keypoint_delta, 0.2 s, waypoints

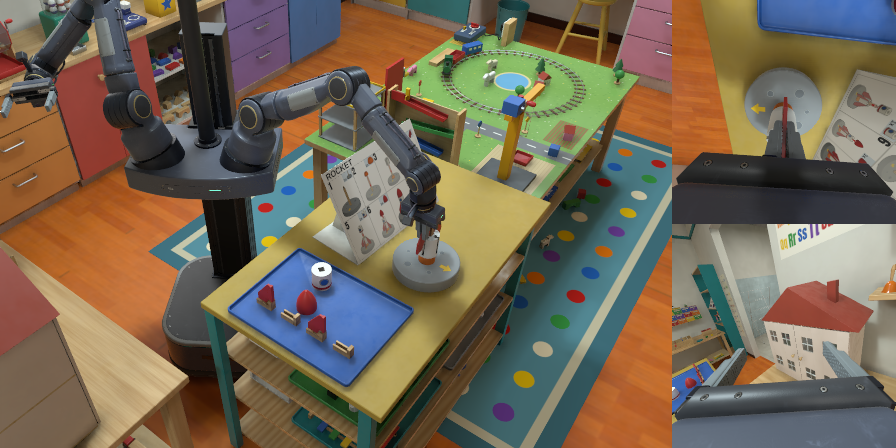R -859 898 1533, 13 7 -99, -99 10 -13, 110. L 247 1156 1307, 11 98 15, -80 0 60, 5. Base. Camera 1328, 0 65 76, 100 0 0

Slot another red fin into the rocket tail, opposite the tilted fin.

R500500500 L499508499503500498495500504 B500500500
